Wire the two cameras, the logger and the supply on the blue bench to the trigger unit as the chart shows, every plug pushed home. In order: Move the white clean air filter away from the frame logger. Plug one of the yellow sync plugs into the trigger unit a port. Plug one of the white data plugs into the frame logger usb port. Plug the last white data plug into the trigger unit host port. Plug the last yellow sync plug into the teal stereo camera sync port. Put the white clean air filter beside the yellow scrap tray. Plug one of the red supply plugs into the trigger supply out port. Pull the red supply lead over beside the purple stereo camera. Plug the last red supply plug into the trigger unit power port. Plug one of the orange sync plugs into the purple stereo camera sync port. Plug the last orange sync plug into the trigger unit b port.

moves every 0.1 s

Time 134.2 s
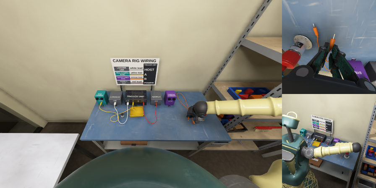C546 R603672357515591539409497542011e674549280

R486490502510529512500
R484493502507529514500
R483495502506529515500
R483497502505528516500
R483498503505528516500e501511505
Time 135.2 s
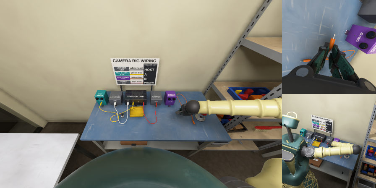C546 R586668361511589544507455589011e674561286

R486500510504528516500
R488501512504528515500
R489501513504529515500e496512511
R491502514504529516500
R492503514504529516500
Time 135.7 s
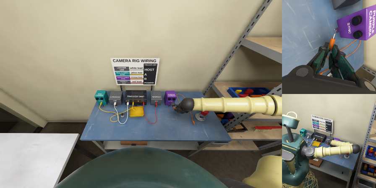C546 R580669368509589545564460566011e672566292

R493504514502528516500
R494505514499528516500
R495507513493527514500
R495508512487526513500
R496511512482524511500e488500521
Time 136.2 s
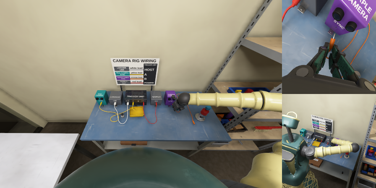C546 R577672375506594533596486524011e668568299

R497514512479522509500e485504524
R498516512481517507500
R498517512487511504500
R498512508493505502500
R499505503
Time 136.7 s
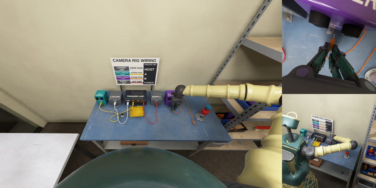C546 R576680381500600504600500499011e661570310

hold
hold
hold
R498500501
R496499502499500499500
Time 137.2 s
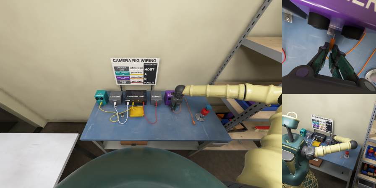C546 R576680381500600504600500499011e660570311

R495499502
R494499502499500500500
R495499502499500500500
R497499504
R499500505
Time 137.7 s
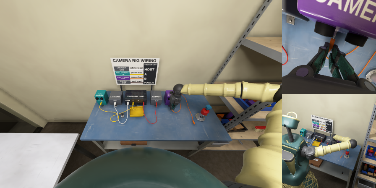C546 R574680383501600502600499499011e658569314

R500500506
R500499506
R499499505
R499499505
R500499507
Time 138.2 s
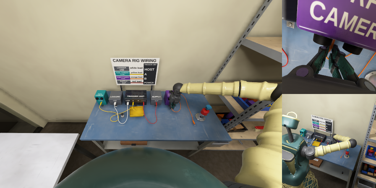C546 R574680386500600502600500499011e657569316

R500499507
R500499507
R500499508e500503501
R500499509
R500499508
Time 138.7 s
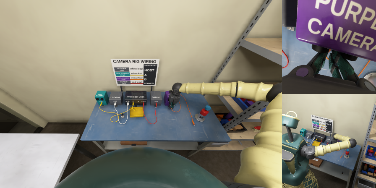C546 R574682388500600501600500500011e656572317

R500499506
hold
hold
R500500502
R500500499
R500500498
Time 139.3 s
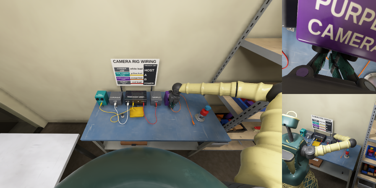C546 R574682388501600502600499499011e656572317

hold
hold
R499499499500500500529
hold
hold
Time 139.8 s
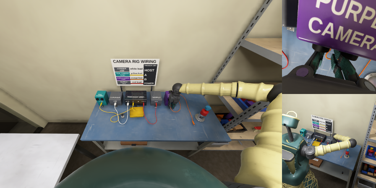C546 R574682388500600502600500499037e656572317

hold
hold
hold
R502495494
R507485485501499500500
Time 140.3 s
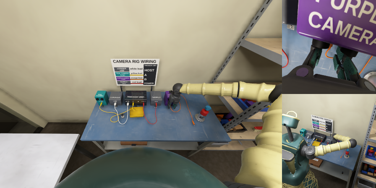C546 R574681386500600502600500499040e657571315

R512481481507495498500
R515486483517488495500e524499466
R514492487522482492500
R512495490521478490500
R510497492517475488500
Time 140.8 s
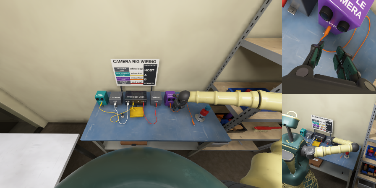C546 R582675379507593535595483527040e668570299

R510498493513474486500
R511497492507473485500
R511498491501472484500e506496488
R511499492498472484500
R512499492497472484500
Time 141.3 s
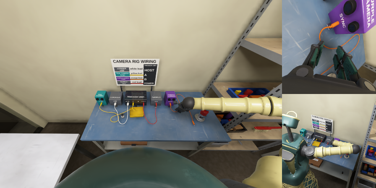C546 R588674374511588546560457567040e672568291

R512499491496472484500
R511499491495472484500
R512499492495472484500e503491492
R512500492495472484500e504495490
R512500491495472484500e503494491
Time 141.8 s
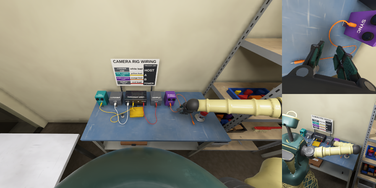C546 R595674370513588545504454589040e674564286

R512500491495472484500
R512499492495472484500
R511499492495472484500
R511499492495472484500
R512500492494472484500
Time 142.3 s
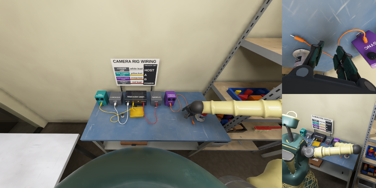C546 R602674365516588544445470578040e675558282

R512500492494472485500e501490493
R512500492494472485500e501491493
R512501492493472485500e499486497
R511501492490472486500e495479503
R511501492486473489500e491472507
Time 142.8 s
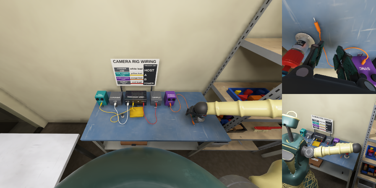C546 R608675361517590539408500540040e675551279

R511501491482475493500e485463513
R511503490478477497500e478458522
R512503490476480500500e475459526
R512505492479484502500e478471524
R511510492484489503500e487488517
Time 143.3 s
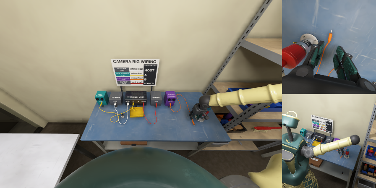C546 R615677356509599509400509501040e666532289

R508512493489494502500e494502512
R504507496495497501500e498502505
hold
hold
hold
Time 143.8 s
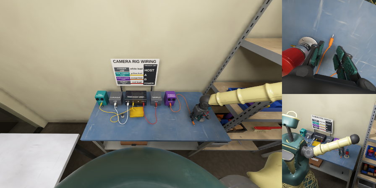C546 R617680354507600502400507496040e664532292

hold
R500514500499500500484e499512505
R500526499
R500525499
R500516501
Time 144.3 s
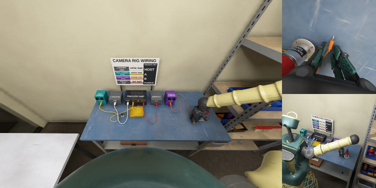C546 R617687354507600501400507496024e663535295

R499510499
R499505499
R498502500501500502500
R496501500500500504500
R494500500500500504500e506506493
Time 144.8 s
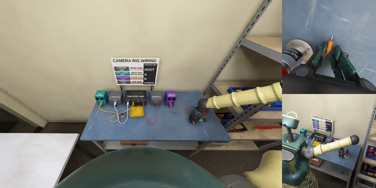C546 R615689354504600501400504496024e663538297

R494501500500501504500
R497502499500500503500
R500503499
hold
hold
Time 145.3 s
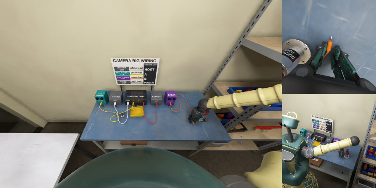C546 R615690354500600501400500496024e665540295

hold
hold
hold
hold
hold
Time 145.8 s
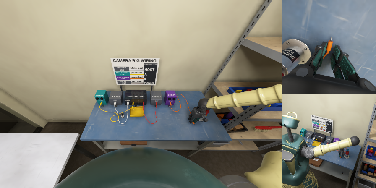C546 R615690354500600501400500496024e665540295

hold
R500503499500500500490
R500503499500500500490
R501503499500500500490
R500503500501500500487
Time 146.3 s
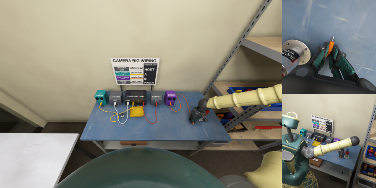C546 R615690354500600501400500496012e665540295

hold
hold
hold
hold
R499487501
R496471501502502499500e503485485
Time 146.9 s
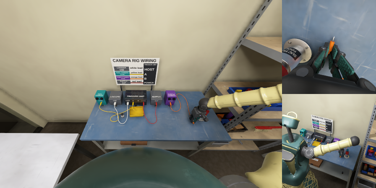C546 R614686354500600502400500496011e665538293

R486459503508506496500e502478482
R475456505515511494500e503483482
R469465506518516495500e509503483
R467477507520519498500e512519489
R468486508520522502500e512528496
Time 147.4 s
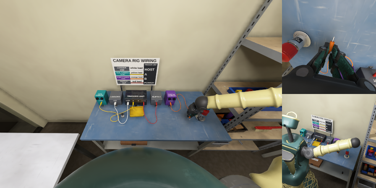C546 R601668357511595529403504524011e669536285

R467489508519524506500e508531503
R464492507516526510500e504527510
R462493506511527514500e498522516
R462494507507527516500e493517521
R463495507505527517500
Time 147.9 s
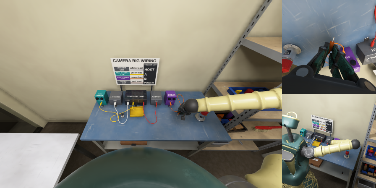C546 R581664361510589544429476566011e669548292

R462495507504527518500
R462495506503527519500
R462495506503527519500
R462495507502527518500e489515523
R462496507501527518500e487516524
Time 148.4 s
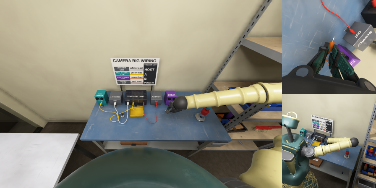C546 R561662365503589545482456588011e662554305

R462497507501527519500
R463498507501527519500
R462499507500527518500
R462501507499526518500
R463502507499527518500e484521522
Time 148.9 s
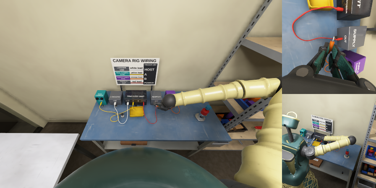C546 R541661369496589545542460582011e653562319

R463503507499527518500e484525521
R463504507498527518500
R463506508497527518500
R463507508496527518500
R464508507493527515500e475526521
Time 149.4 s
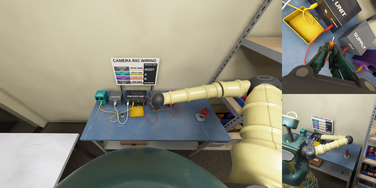C546 R521664373490590543586486549011e642575331

R466509507488526512500
R466511508483525508500
R465512509479524504500
R465516512476521499500e452513530
R465522515476518496500e446520529
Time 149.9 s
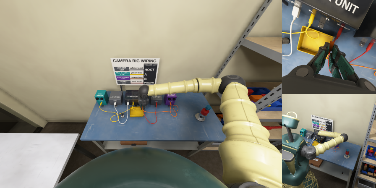C546 R502672378496599511600503508011e622583346

R473525516482512496500
R485524516491506498500
R495517510497502499500
R500507504
hold
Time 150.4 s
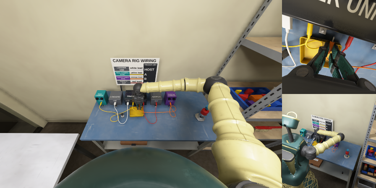C546 R496680384500600498600500499011e607590353

hold
hold
hold
hold
R498499501
R496499502
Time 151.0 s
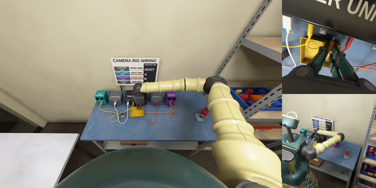C546 R496680384500600498600500499011e607589353

R495499503
R495499503
R496499503
R498500504e499504500
R500500505
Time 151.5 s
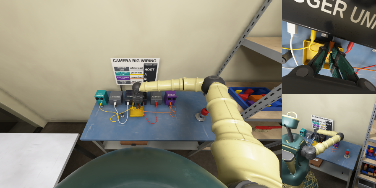C546 R494680386500600498600500499011e605590354

R501500506
R500499506
R499500505
R500499506
R501499507
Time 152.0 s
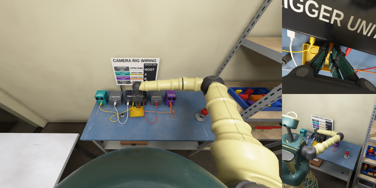C546 R494680389500600497600500500011e604590354

R501499507
R501499507
R500499509
R501499510
hold
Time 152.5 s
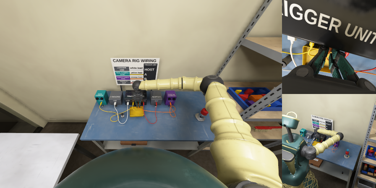C546 R494680391500600496600500500011e603589355

R501500507
hold
hold
R500500502e502502499
R500500499e502502499
R500500498
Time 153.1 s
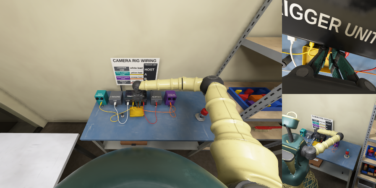C546 R494680391500600498600500499011e604590354

hold
hold
R500499500
hold
hold
hold
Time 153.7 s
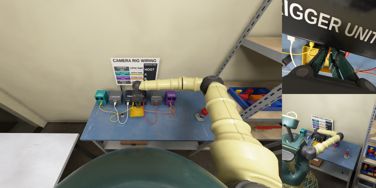C546 R494680391500600498600500499011e604590354

R500500500
hold
hold
hold
R500500500500500500533
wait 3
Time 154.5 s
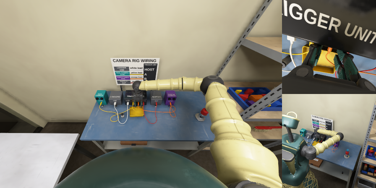C546 R494680391500600498600500499044e604590354

R499497497
R499488490
R500478483503500501500
R500472477510500504500e522486492
R499469473517500508500e531489487
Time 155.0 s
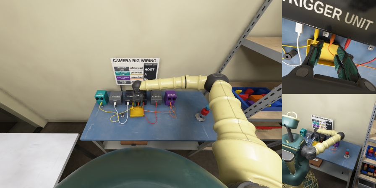C546 R494672384498600505600502499044e609585352

R499470472521500510500e533491485
R499469470521500510500e528490486
R498467467515500508500e521490489
R498465464508500505500e513488493
R499466464506500504500e510489496
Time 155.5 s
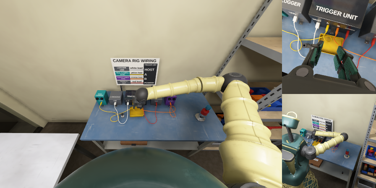C546 R493654367483592535598517502044e622579346

R499468466505500504500e508488496
R499474472503500503500e504491498
R499482480502500501500
R499492491
R499498498
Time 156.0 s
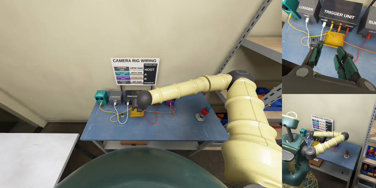C546 R493642354479588542598522504044e624575345

R500500500
hold
hold
hold
hold
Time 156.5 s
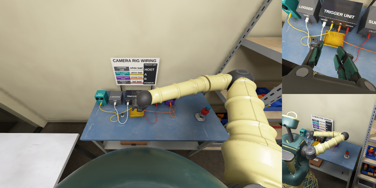C546 R493642354479589541598521503044e624575345

hold
hold
hold
hold
hold
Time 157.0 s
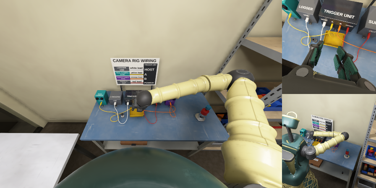C546 R493642354479589541598521503044e624575345

done
